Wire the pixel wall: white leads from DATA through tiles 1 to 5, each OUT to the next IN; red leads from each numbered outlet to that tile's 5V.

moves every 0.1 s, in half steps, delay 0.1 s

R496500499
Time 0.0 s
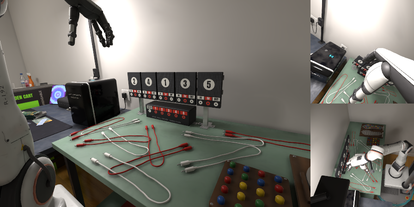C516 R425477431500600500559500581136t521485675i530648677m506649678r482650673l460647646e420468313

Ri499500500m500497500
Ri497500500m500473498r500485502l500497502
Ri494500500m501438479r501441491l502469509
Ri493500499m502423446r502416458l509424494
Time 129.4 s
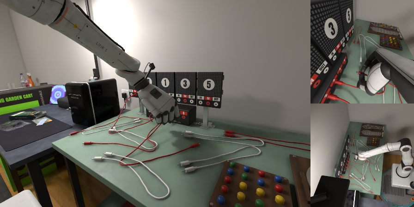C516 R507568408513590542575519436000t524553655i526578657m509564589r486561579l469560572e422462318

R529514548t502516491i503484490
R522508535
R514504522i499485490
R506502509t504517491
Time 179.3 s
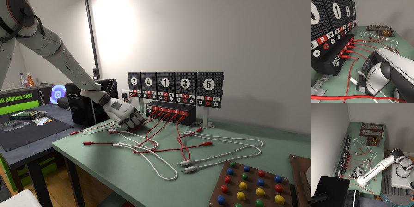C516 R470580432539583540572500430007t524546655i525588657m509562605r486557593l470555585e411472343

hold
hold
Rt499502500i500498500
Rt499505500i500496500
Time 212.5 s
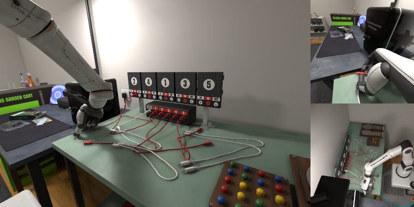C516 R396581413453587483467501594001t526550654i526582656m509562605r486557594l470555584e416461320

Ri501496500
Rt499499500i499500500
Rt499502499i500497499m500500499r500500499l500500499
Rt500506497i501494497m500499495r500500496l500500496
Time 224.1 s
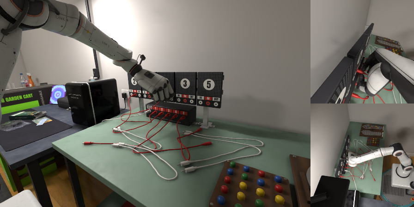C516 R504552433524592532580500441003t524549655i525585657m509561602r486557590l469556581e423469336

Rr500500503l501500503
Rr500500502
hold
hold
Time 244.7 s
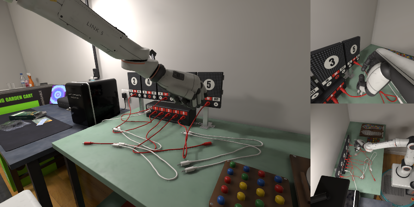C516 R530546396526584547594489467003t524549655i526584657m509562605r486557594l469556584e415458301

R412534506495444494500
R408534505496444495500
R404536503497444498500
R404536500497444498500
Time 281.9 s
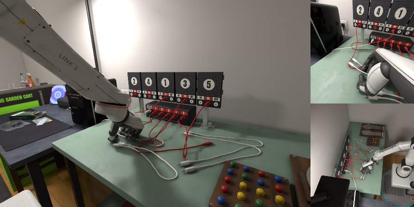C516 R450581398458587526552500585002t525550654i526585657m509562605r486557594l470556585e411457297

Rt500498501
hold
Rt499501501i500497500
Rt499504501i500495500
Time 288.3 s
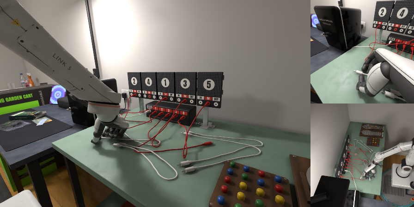C516 R431580396450585515530501595007t524547654i525587657m509562605r486557594l469555585e410457295

R493510503
hold
Rt500500501
hold
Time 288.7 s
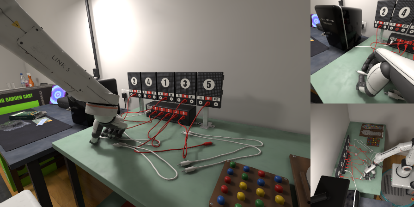C516 R430581396450585515530500595006t525547654i525586656m509562605r486557594l469555585e410457296

hold
Rt499504501i500496501
hold
Ri500495500
R497510500t499503500i500495500
Rt499503500i501495500
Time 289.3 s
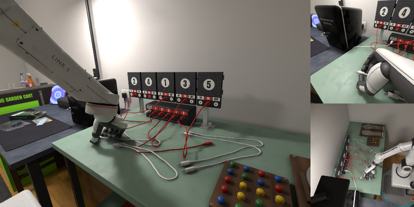C516 R430581396450585515530500595001t525550654i525583657m509562605r486557594l469555585e410457296

Ri501495500
Rt499499500i500499500
Rt499502499i500498499m500500499r500500498l501501498
Rt500505498i501495497m500499495r500500496l501501496
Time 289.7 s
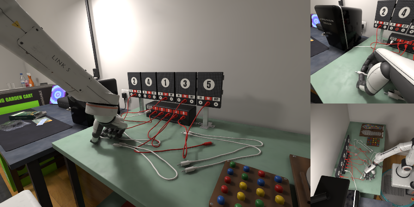C516 R430581396450585515530500595000t526551654i526579657m509562605r486557594l469555585e410457296

Rt500508497i501492496r500500496
Rm500500495r500500496l501501496
Rm500500495r500500496l501501496
Rr500501496
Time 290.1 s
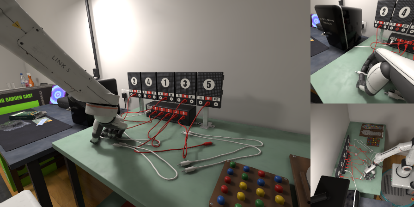C516 R430581396450585515530500595000t526552654i526578656m509561600r486557590l470556581e410457296

Rm500500496r500501496l500501497
Rm500500496r500501496l500501497
R497506500
R497502500m500500496r500501496l500501497
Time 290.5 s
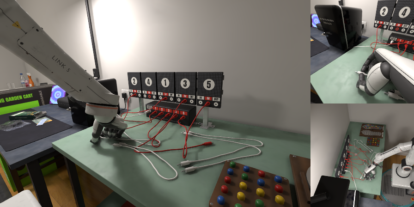C516 R430581396450585515530500595000t526552654i526578656m509562595r486558585l470558576e410457296

R497496500
R497484500t500506498i501495498m500501497r500501497l500501498
R497468500503502500500t500504499i500497499m500502498r499502498l500501498
R502456501501504498500t500503499i500498499l500500499
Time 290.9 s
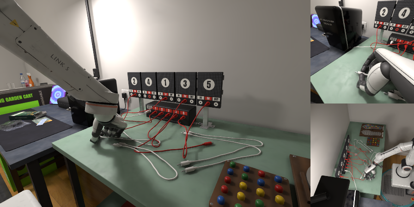C516 R430579396450585515530501595000t525552654i526578656m509562591r486559581l469559573e409457294

R514452508501510496500m500501500r499502500l500500501
R536456518502520494500t501504498i501496498
R558464529504530491500r500501500l501500500
R575474536507540487500t501505498i501495498
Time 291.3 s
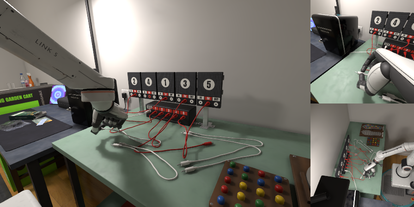C516 R434569398454586521538498592000t525552654i526578656m509564590r485561580l469559573e403458286

R584480538508546486500t501506497i501494497
R589480534506550485500t501507497m500500499r500500499
R589478530506552485500
R587476526505554486500t501509497i501492497
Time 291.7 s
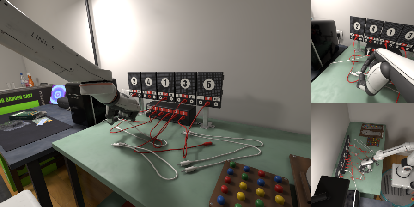C516 R451564406468588536562491578000t525552654i526578656m509564590r486561580l469559573e402458285

R586476520504556488500i501492496
R584472513502556487500
R577474506502558487500
R570474501501558488500
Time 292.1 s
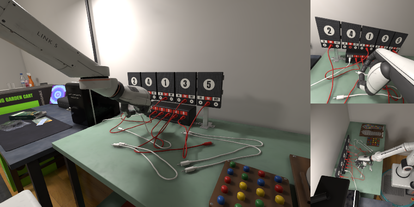C516 R474558412496588547588481544000t525552655i526578657m509564589r486561580l469559572e405457287

R565476495501556491500
R558478488501556491500
R553478481500558493500
R547480475502558494500
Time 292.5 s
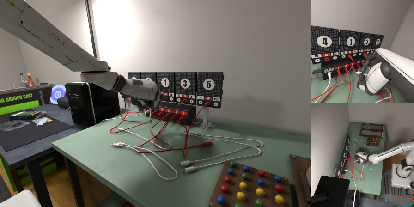C516 R490552410521587545597475504000t525552655i526578657m509564589r486561580l469559572e408457294

R541482470502558497500
R534484466502558497500
R531486471501552498500
R530494485501544498500
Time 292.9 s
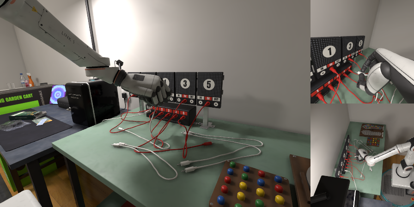C516 R501547403540585534589473463000t525552655i526578657m509564589r486561580l469559572e412458304

R533504509500532500500
R539516538500518500500
R545522554498508499500
R542522557
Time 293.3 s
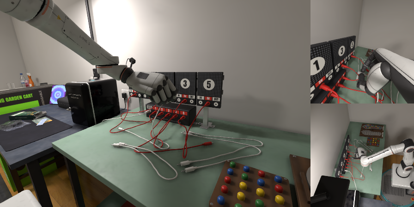C516 R509546405547585525578474443000t525552655i526578657m509564589r486561580l469559572e417461317

R533518546
R521514532
R510508517
Rt501507496i501493496
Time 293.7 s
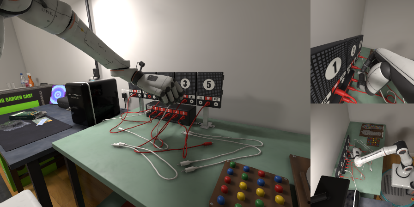C516 R517550414548585523577473442000t525552655i526578657m509564589r486561580l469559572e422465328

Rt501504498i501496498
Ri501497498m500500501
R497502500r500500501l500500501
Rm500500502
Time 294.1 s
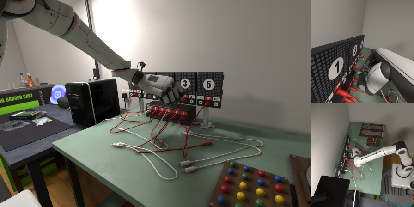C516 R518550415548585524577473442000t525552655i526578657m509564589r486561580l469559572e422466329

hold
R496500499
hold
hold
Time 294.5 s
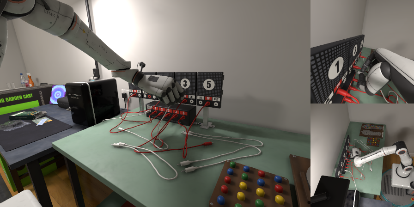C516 R518551415548584524577473442000t525552655i526578657m509564591r486561581l469559573e422466329

hold
R498500503500500503500
R499500509501502506500
R500500514500502507500
R500502517499502509500
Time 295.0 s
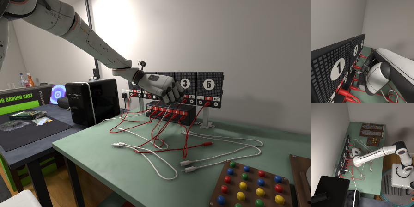C516 R518550416546585524577475441000t525552655i526578657m509564591r486561581l469559573e423466330

R503500517i501496498
R503500512500500503500t501505497i501495497m500500499l501500500
R500498507i500496498r500501499l501500499
R497496505t501504498r500500499l501500500
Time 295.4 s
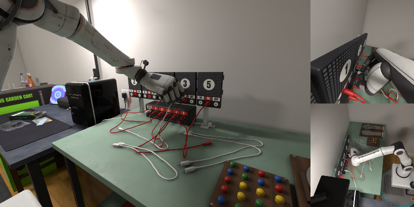C516 R519551420543588523578478441000t526552654i527578657m509564590r486561581l469559573e424468332

R495496504500500500500m500500501
Rr499500501
R499500502l501499501
R502504501
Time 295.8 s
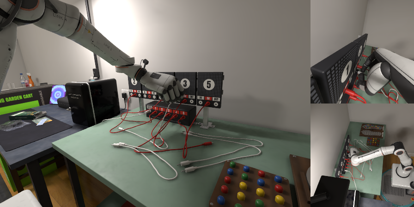C516 R518550420542588523578478441000t526552654i526578657m509564591r486561580l469559573e424468333

R502504501
R502504501t501505498i501495498r500500499
R499502502t500504498i500497498
R499500502
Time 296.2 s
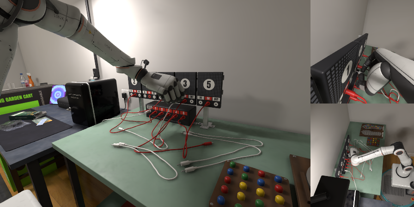C516 R519551420542588523578478441000t526552654i526578657m509564591r485561581l469558574e424468333

Ri501496498
Rt501505498i501495498m500500499l500501499
Rt501506498i501494498
Rt501507497i501493497r500501499
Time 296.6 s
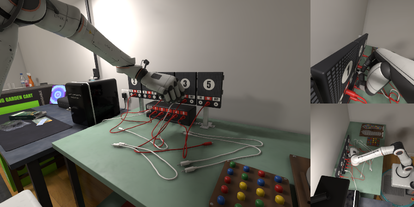C516 R519550420542588523578478441000t525552654i526578657m509564590r486561581l469559573e424468333

R498500503t501508496i501492496m500500499r500501499
R499500504
Rt502508496
R499500504r500500499
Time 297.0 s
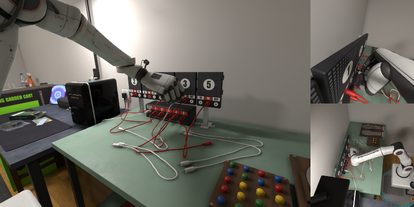C516 R519550421542588523578478441000t525552654i526578657m509564589r486561580l469559573e424468333

hold
hold
R497500500
R493500495
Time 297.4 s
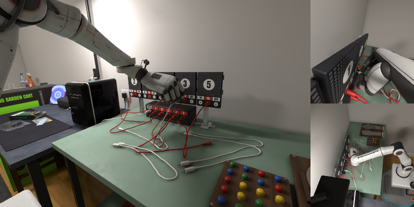C516 R519550421542588523578478441000t525552654i526578657m509564589r486561580l469559572e425468333

R490500490
R488502486t501506497i501495497
R488502486t501504498i501497498
R490500490m500500501r499500500
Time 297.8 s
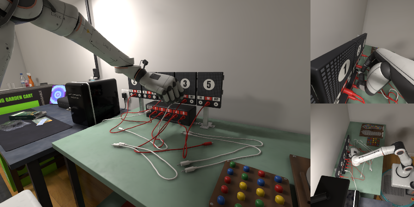C516 R518551419542587523578478441000t526552654i526578657m509564589r486561580l469559572e424467332

Rr500500501l501499501
Rm500500502
hold
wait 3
R498500499
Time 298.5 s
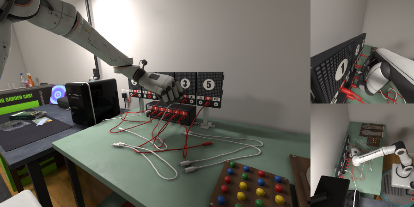C516 R517550418542588523578478441000t526552654i527578657m509564591r486561581l469558573e423467331

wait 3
R500500503497500500500
R504502505495498504500
R507504507492494504500
R510504510493494503500
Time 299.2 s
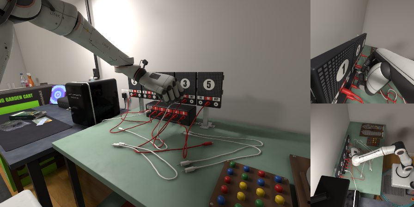C516 R517551418541589522578478442000t526552654i527578657m509564591r486561581l469558573e424467331

R509502509496496502500
R504500508
R501498506
R498498503
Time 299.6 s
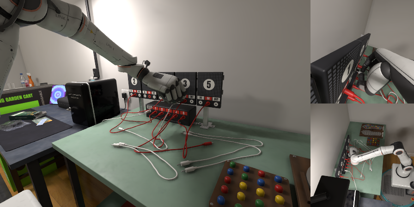C516 R519551419539590520580478445000t526552654i527578657m509564591r486561581l469558573e425468333

R498496503
R498496503
hold
R499500502
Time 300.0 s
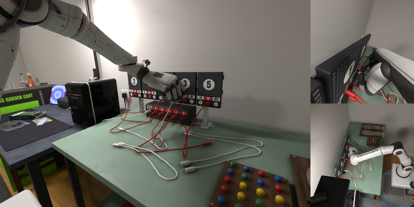C516 R520550420539590520580478445000t526552654i526578657m509564591r486561581l469558573e425468333

R500500503
hold
hold
hold
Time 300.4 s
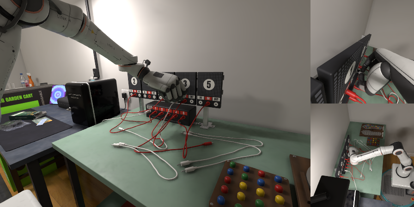C516 R520550421539590520580478445000t526552655i526578657m509564591r486561581l469558573e425469334

R498500503t501507497i501493497m500499501r500499501l501500501
Rt501512495i502489495
R501500506t501514493i502488493m500500499r499500500
R503498507i502487493r499501498l500501499
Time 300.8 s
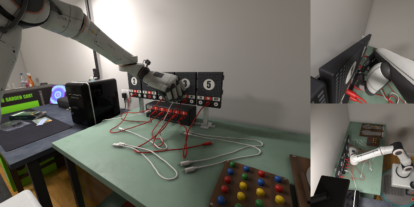C516 R520550421539590520580478445000t526552655i526578657m510563592r486560581l469558574e425469334

R503498510t503517491i503484491m500501498
R504500508t504520490i504482489
R503500507t504522488i504479487m500500499l500500499
Rt505524486i503476484
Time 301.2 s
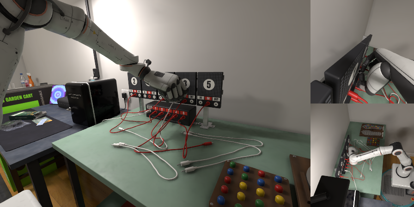C516 R521550422539590520580478445000t525553655i528578657m510564590r485561580l469559573e426470335

Rt506527484i506475482
R499500502t506528483i506473481r500501499
Rt504522488i504479487
R497500500t501508496i501492496r500500499
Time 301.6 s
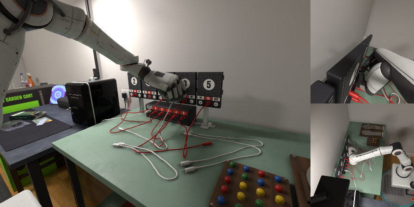C516 R521550423539590520580478445000t524553655i526578657m510564590r485561580l468559572e426470335

R496500499t500499500i500501500r500499500
R496500499t500498500
R496500499498500499500t500498500i500502500
R496502499497500498500t500497500i499503500
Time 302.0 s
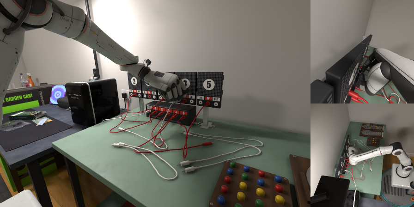C516 R521550423539590520580478445000t524552655i526579657m510564590r486561579l468559572e426469335

R495504497498500496500t500497500i499505500m500499506r500499502l501498505
R492506494496502492500t500499500m500498510r500498509
R490506493494504491500i500502499m499498511r500497509l501497508
R490508493494504491500m499500507r500499504l501499505
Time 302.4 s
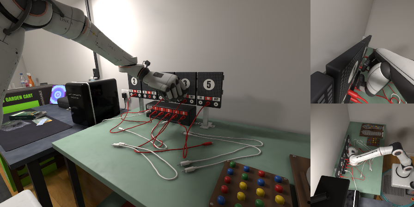C516 R520550422542589518579474445003t524549655i525584657m510562595r486559583l469557576e425470336

R492506494494502491500m499500506r500498504l500500504
R493504495494502491500m500500503r500500503l501500502
R495502497m500500503l501500502
R495502497497502498500m500501502r500500503l501500502
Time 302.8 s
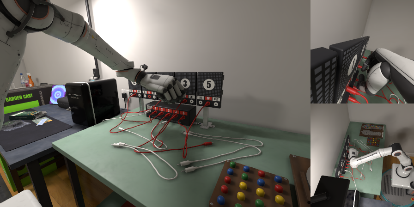C516 R519551420548587513576466445002t524549655i526584657m509561604r486556590l469556582e425471337

R496502499r500500503l500500502
Rl500499502
hold
Rt500503500i500497500
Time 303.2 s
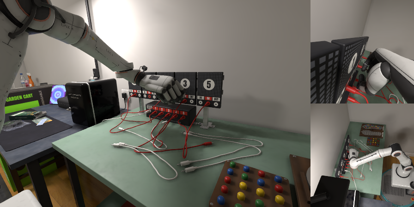C516 R519552420549586512576465445003t524549655i526584657m509562605r486557593l469556584e425471338

Rt500505500i500495500l501500500
hold
Rt500504500i500495500
Rt500504500i501495500
Ri501494500
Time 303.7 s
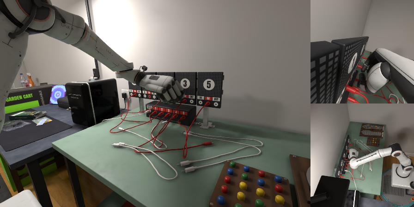C516 R519552420549586512576465445000t524554655i526580657m509562605r486557594l470555585e425471338

Rt500504500
Rt500503498i500496498r500500499
Rt502512494i502488493m500500497r500501497l500500497
Rt502509495i502491495m500499495r500500496l501501496
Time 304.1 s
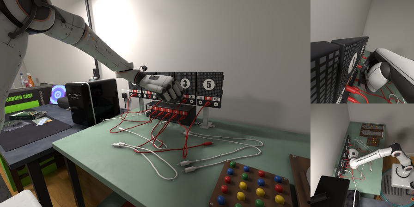C516 R519552420549586512576465445000t524558655i526575657m509562605r486557593l470555585e425471338

Rt501503498i501496498r500500496l502501496
Rt500501499i500499499m500500497r500500497l501500497
R495496497t500498500i500502500m500500499r500500499l501500500
R493492493t500494500i500507500m500500503r500500503l500500502
